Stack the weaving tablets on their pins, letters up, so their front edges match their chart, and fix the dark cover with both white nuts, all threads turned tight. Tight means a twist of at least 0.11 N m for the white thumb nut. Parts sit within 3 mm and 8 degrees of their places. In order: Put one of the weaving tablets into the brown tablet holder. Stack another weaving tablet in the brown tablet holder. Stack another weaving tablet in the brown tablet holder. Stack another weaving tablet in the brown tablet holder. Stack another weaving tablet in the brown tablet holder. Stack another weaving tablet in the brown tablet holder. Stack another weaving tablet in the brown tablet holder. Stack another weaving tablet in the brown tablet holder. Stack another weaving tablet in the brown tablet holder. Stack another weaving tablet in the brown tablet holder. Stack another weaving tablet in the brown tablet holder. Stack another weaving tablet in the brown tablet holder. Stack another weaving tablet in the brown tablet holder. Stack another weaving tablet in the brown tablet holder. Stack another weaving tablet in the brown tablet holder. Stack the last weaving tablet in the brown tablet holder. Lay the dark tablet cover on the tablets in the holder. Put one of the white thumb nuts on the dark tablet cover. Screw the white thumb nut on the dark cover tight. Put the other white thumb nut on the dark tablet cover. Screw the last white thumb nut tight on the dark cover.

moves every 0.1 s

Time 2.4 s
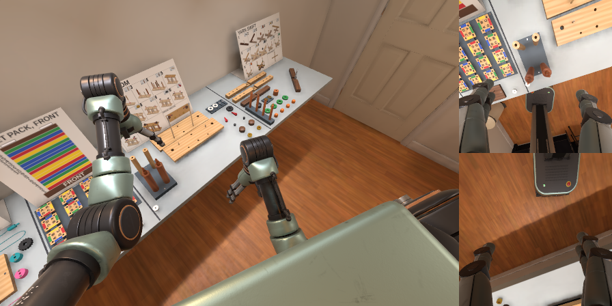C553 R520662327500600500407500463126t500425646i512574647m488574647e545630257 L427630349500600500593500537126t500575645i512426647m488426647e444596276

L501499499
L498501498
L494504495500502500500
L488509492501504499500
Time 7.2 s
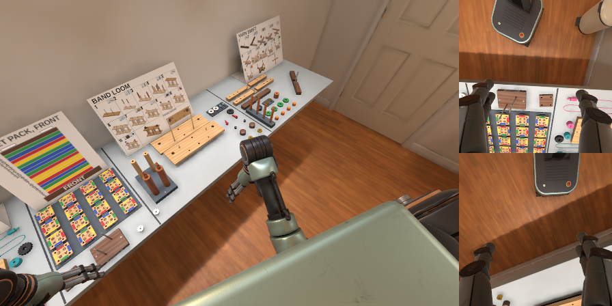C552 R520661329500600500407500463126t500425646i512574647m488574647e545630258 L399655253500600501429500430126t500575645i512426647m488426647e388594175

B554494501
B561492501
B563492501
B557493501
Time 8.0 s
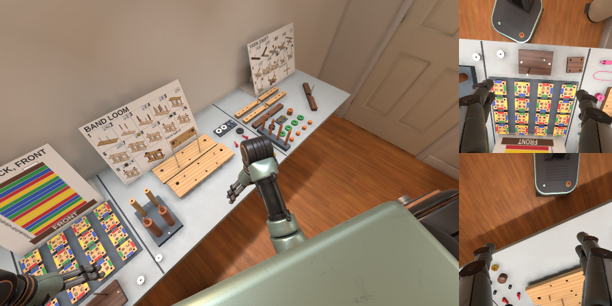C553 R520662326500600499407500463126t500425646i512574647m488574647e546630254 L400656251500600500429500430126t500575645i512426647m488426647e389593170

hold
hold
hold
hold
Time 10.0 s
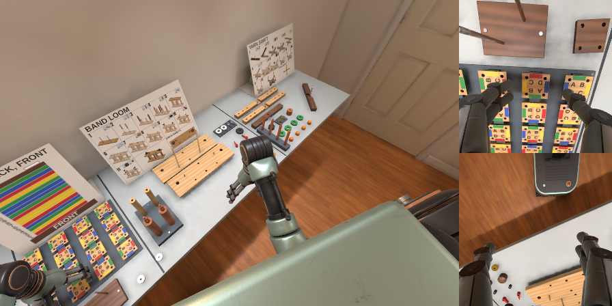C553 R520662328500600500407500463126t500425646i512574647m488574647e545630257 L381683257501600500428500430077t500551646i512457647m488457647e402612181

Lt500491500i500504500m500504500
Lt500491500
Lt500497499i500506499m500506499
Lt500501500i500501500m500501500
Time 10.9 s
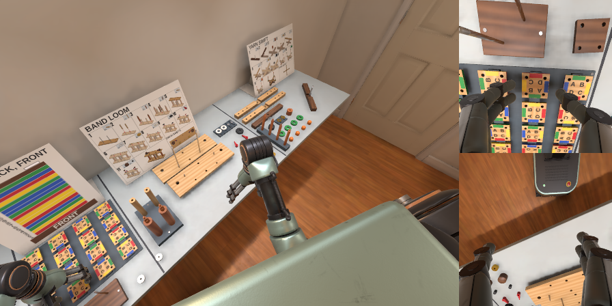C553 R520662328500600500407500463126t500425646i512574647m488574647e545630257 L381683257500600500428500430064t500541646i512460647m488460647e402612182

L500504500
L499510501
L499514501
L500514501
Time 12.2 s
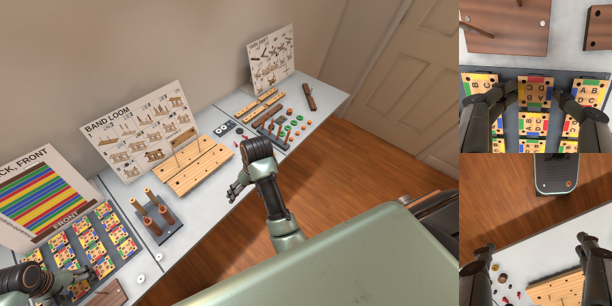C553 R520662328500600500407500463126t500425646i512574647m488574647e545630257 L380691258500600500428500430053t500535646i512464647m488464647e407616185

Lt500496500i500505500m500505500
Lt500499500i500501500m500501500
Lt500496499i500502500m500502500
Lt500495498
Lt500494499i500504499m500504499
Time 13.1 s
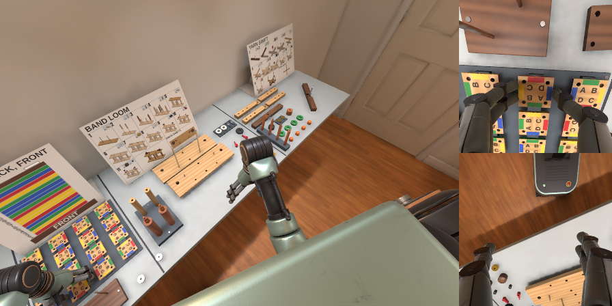C553 R520662328500600500407500463126t500425646i512574647m488574647e545630257 L380690258500600500428500430050t500534646i512466646m488466646e406616184

L505465498
L509458497
L514454497
L519457496
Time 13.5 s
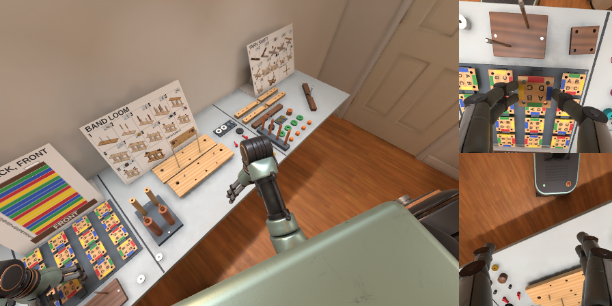C553 R520662328500600500407500463126t500425646i512574647m488574647e545630257 L383674257500600500428500430050t500534646i512466646m488466646e398607179

L529469494
L536484492
L533494493
L524497494
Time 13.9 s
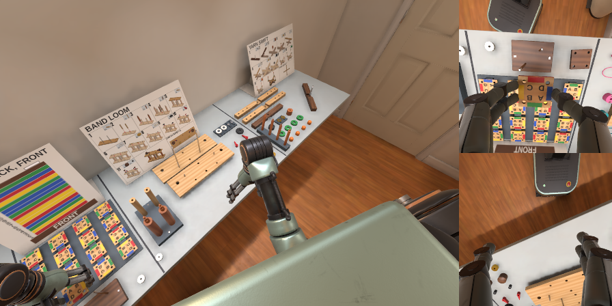C553 R520662328500600500407500463126t500425646i512574647m488574647e545630257 L395666255500600500428500430050t500534646i512466646m488466646e398605175

L513499497
hold
hold
hold
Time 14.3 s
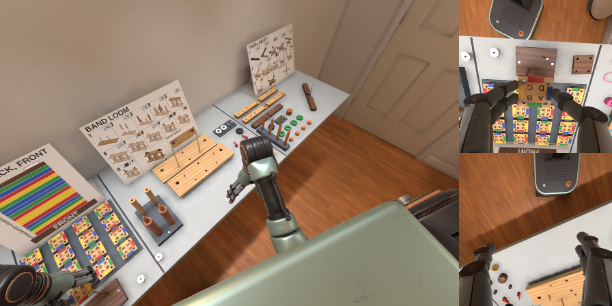C553 R520662328500600500407500463126t500425646i512574647m488574647e545630257 L398666254500600500428500430050t500534646i512466646m488466646e401607175

L506500494
L511500489
L514501487
L513502488
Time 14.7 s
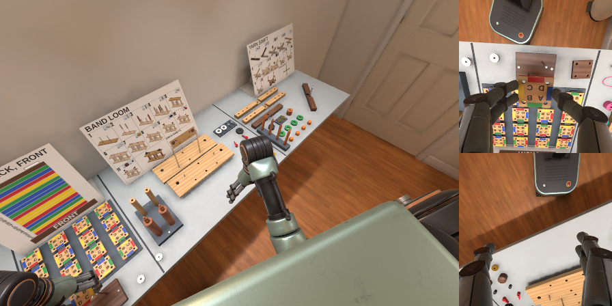C553 R520662328500600500407500463126t500425646i512574647m488574647e545630257 L401666251500600500428500430050t500534646i512466646m488466646e402606171

L510506490
L507509493
L504508497
L502506499
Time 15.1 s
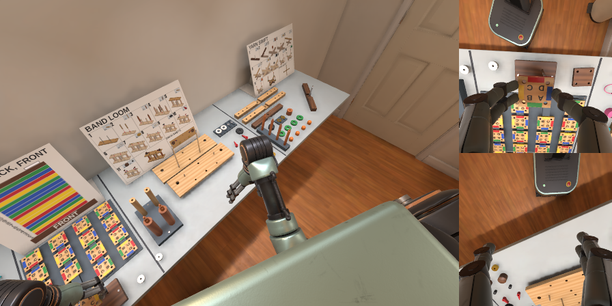C553 R520662328500600500407500463126t500425646i512574647m488574647e545630257 L404669248500600500428500430050t500534646i512466646m488466646e406607169

L501504500
L501504500
L501504499
L501504499
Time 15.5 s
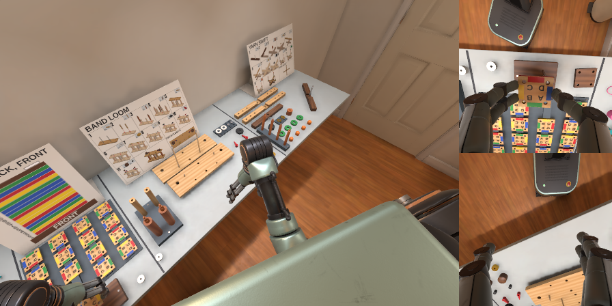C553 R520662328500600500407500463126t500425646i512574647m488574647e545630257 L404672248500600500428500430050t500534646i512466646m488466646e408608169

L501503499
L501503499
L500503499
L501504499
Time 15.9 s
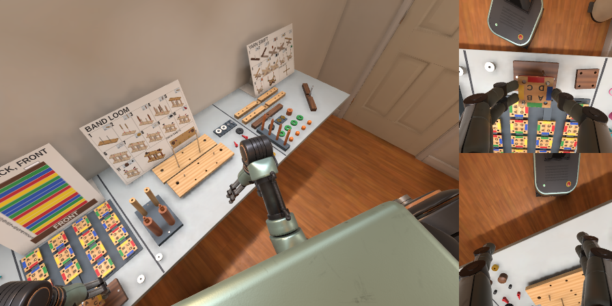C553 R520662328500600500407500463126t500425646i512574647m488574647e545630257 L404673248500600500428500430050t500534646i512466646m488466646e410609169

L501509500
L501515500
L501523499
L501529500
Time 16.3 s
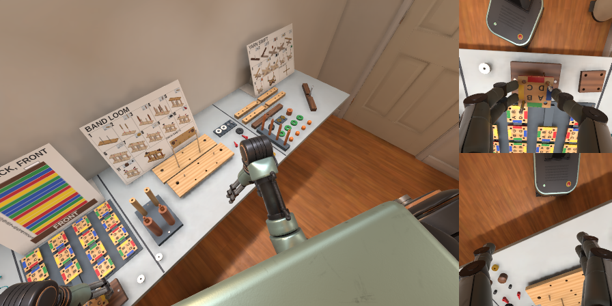C553 R520662328500600500407500463126t500425646i512574647m488574647e545630257 L404680248500600500428500430050t500534646i512466646m488466646e415613170

L501527500
L501519500t500496500i500503500m500503500
L501511499t500499500i500501500m500501500
Lt500501500i500499500m500499500
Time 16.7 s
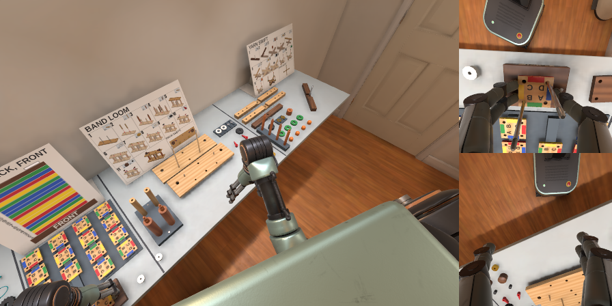C553 R520662328500600500407500463126t500425646i512574647m488574647e545630257 L404688248500600500428500430051t500534646i512466647m488466647e422617172

L500500499t500502500i500498500m500498500
L500499499t500503500i500496500m500496500
Lt500504500i500495500m500495500
Lt500505500
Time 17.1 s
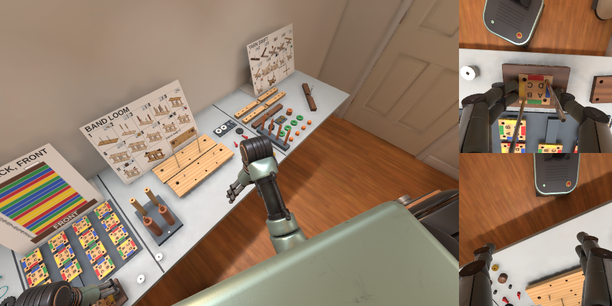C553 R520662328500600500407500463126t500425646i512574647m488574647e545630257 L404689248500600500428500430057t500537646i512463647m488463647e422617172

hold
hold
L496494504
L489488511
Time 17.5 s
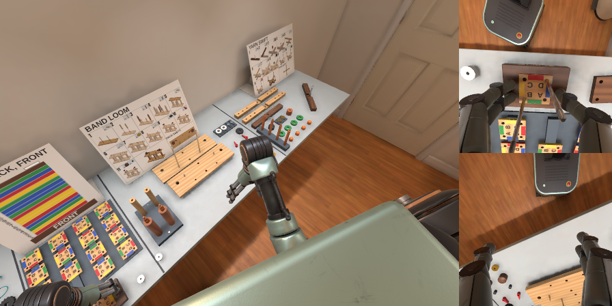C553 R520662328500600500407500463126t500425646i512574647m488574647e545630257 L404688249500600500428500430063t500541646i512460647m488460647e421617172

L479485522
L472487531
L476491539
L488495542
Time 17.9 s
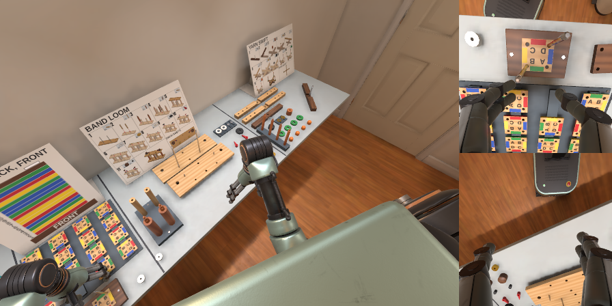C553 R520662328500600500407500463126t500425646i512574647m488574647e545630258 L394683261500600500428500430063t500541646i512460647m488460647e415620184

L501498536
L507498526
L507499514
hold
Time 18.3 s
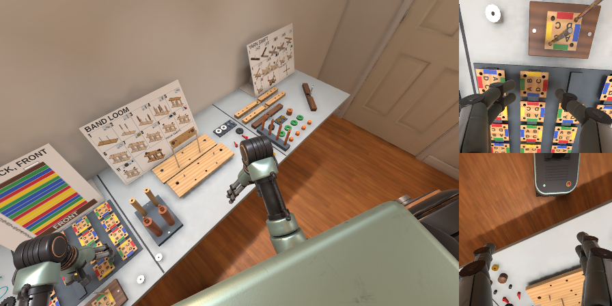C553 R520662327500600500407500463126t500425646i512574647m488574647e545630257 L395683272500600500428500430063t500541646i512460647m488460647e420625196

L501499500
hold
hold
L501504499
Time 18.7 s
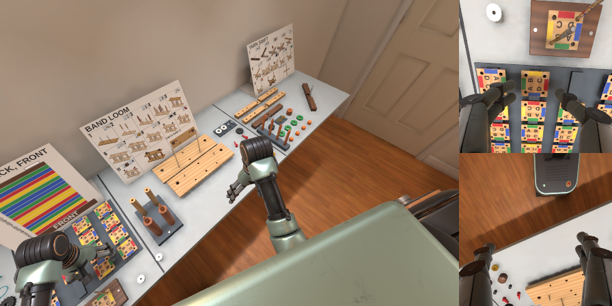C553 R520662328500600500407500463126t500425646i512574647m488574647e545630257 L395683272500600500428500430063t500541646i512460647m488460647e421625197

L502509499
L502513498
L501514498
L500513499
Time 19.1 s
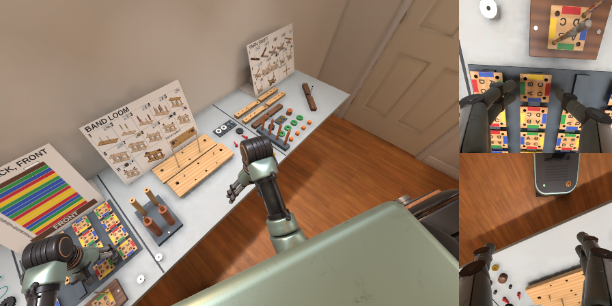C553 R520662327500600500407500463126t500425646i512574647m488574647e545630257 L395688272500600500428500430063t500541646i512460647m488460647e422626197

L500511499
L501506500
hold
hold
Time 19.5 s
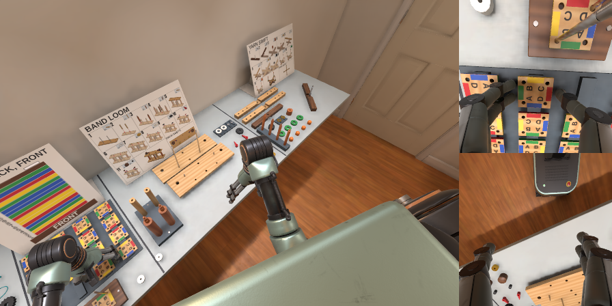C553 R520662327500600500407500463126t500425646i512574647m488574647e545630257 L395691272500600500428500430063t500541646i512460647m488460647e423626198

Lt500497500i500503500m500503500
Lt500495500i500505500m500505500
hold
Lt500495500i500505500m500505500
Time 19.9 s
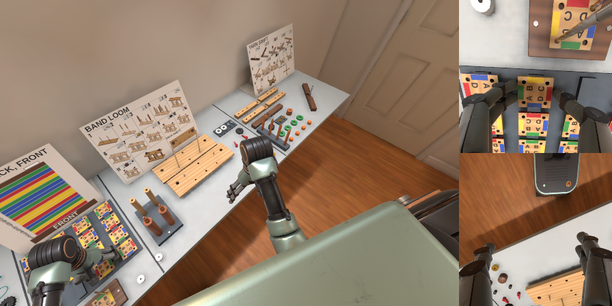C553 R520662328500600500407500463126t500425646i512574647m488574647e545630257 L395691272500600500428500430055t500536646i512464647m488464647e423626198

Lt500495500i500505500m500505500
Lt500495500i500505500m500505500
Lt500497499i500502500m500502500
Lt500495499i500502500m500502500
Li500502499m500502499
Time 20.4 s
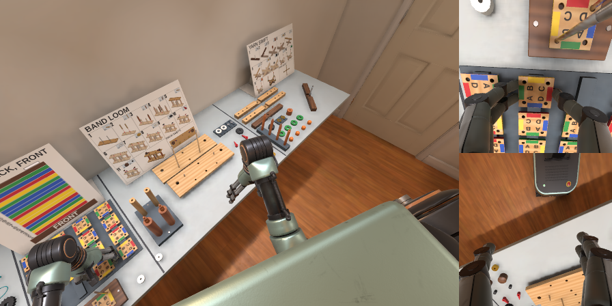C553 R520662328500600500407500463126t500425646i512574647m488574647e545630257 L395691272500600500428500430051t500534646i512466647m488466647e423626198

Lt500494499i500504499m500504499
hold
hold
L501486498
L501473496
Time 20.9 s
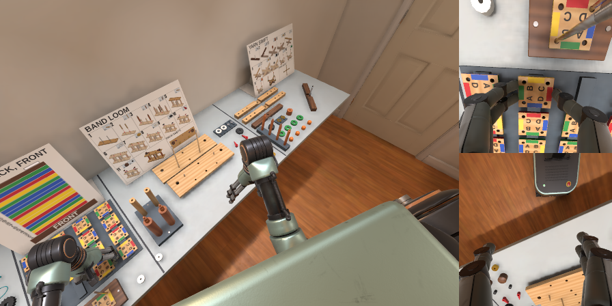C553 R520662327500600500407500463126t500425646i512574647m488574647e545630257 L395690272500600500428500430050t500534646i512466646m488466646e423626197

L501459490
L501453483
L504453475
L508460468
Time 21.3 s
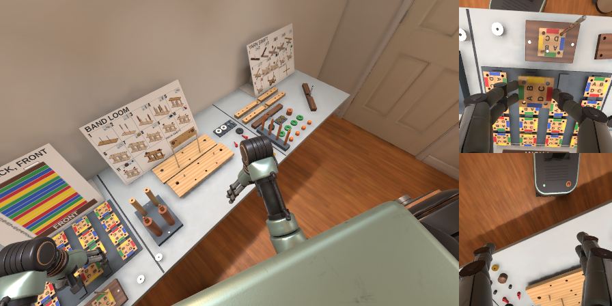C553 R520662327500600500407500463126t500425646i512574647m488574647e545630257 L396672266500600500428500430050t500534646i512466646m488466646e413621188

L516476461
L522493458
L521505465
L515509476
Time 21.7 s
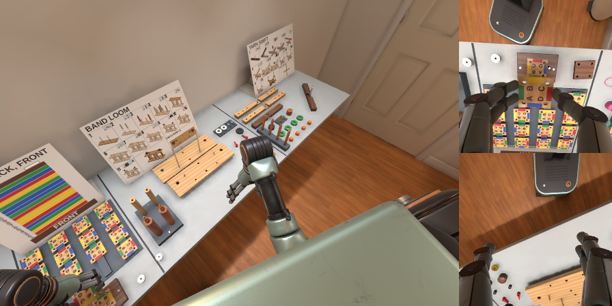C553 R520662328500600500407500463126t500425646i512574647m488574647e545630258 L403667251500600500428500430050t500534646i512466646m488466646e405608172

L508507488
hold
hold
hold
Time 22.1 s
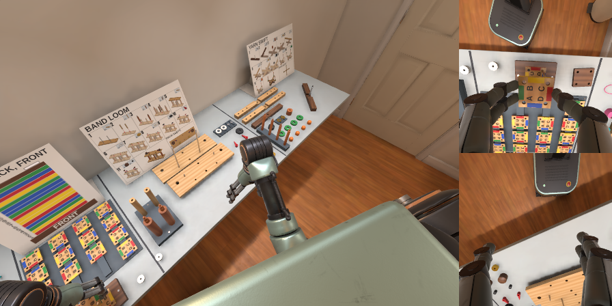C553 R520662328500600500407500463126t500425646i512574647m488574647e545630257 L404669248500600500428500430050t500534646i512466646m488466646e406606168

L501502499
L502504499
L502505499
L501504500
